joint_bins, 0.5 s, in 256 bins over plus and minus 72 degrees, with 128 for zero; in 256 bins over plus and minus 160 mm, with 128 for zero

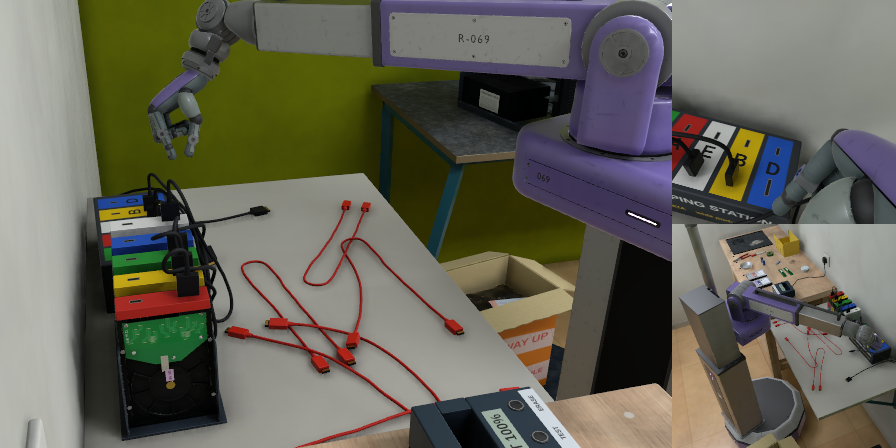R joints 67 85 200 35 -78 -37, 423 -575 153, 4 44 -90, 89 -43 -17, 0, tips 15 34 122, 17 62 122, 6 36 85, -9 31 78, -18 32 69. Torso joints 705. Base. Camera 911 569 604, -52 -74 -43, -82 57 2

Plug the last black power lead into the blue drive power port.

118 129 60 71 148 171 33 128 125 128 127 131 128 128 128 129 128 128 128 128 128 128 128 128 128 128
